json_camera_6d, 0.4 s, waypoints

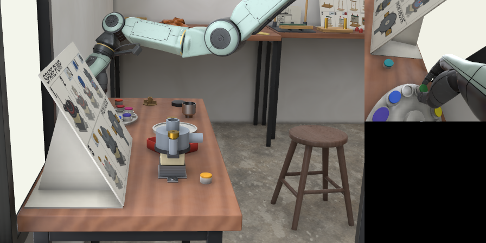R -263 -31 1581, -2 96 28, -64 20 -74, 10, tips 20 36 148, 21 75 150, 8 54 76, -13 52 67. Base. Camera 466, 2 -96 -28
{"arm": {"position": [-0.263, -0.031, 1.581], "rotation": [0.771, 0.192, -0.607, -0.636, 0.205, -0.744], "gripper": 0.010, "thumb": [0.020, 0.036, 0.148], "index": [0.021, 0.075, 0.150], "middle": [0.008, 0.054, 0.076], "ring": [-0.013, 0.052, 0.067]}, "base": [0.000, 0.000, 0.000]}

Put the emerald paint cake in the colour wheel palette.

{"arm": {"position": [-0.264, -0.027, 1.582], "rotation": [0.771, 0.193, -0.608, -0.637, 0.205, -0.743], "gripper": 0.000, "thumb": [0.021, 0.048, 0.145], "index": [0.023, 0.065, 0.147], "middle": [0.008, 0.054, 0.075], "ring": [-0.013, 0.052, 0.067]}, "base": [0.000, 0.000, 0.000]}
